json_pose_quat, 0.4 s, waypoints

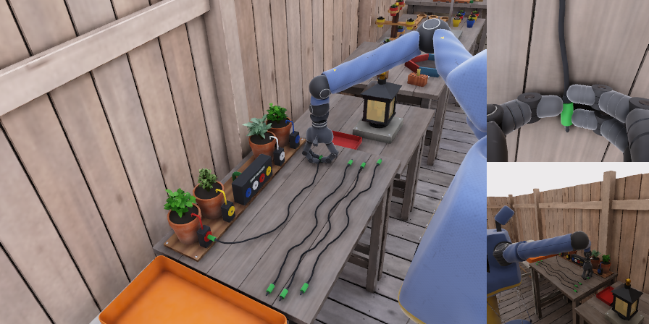R 764 -295 851, 0 0 -100, 93 35 0, 5, tips 0 -16 157, 15 8 159, -15 15 159. Base. Camera -112 859 1913, 63 -52 -58, -70 -71 -12
{"arm": {"position": [0.764, -0.295, 0.851], "rotation": [0.002, -0.568, -0.823, -0.001], "gripper": 0.005, "thumb": [0.000, -0.016, 0.157], "index": [0.015, 0.008, 0.159], "middle": [-0.015, 0.015, 0.159]}, "base": [0.000, 0.000, 0.000]}

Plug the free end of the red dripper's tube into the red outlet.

{"arm": {"position": [0.764, -0.295, 0.865], "rotation": [0.002, -0.568, -0.823, 0.003], "gripper": 0.000, "thumb": [0.000, 0.009, 0.140], "index": [0.015, -0.014, 0.145], "middle": [-0.015, -0.007, 0.147]}}
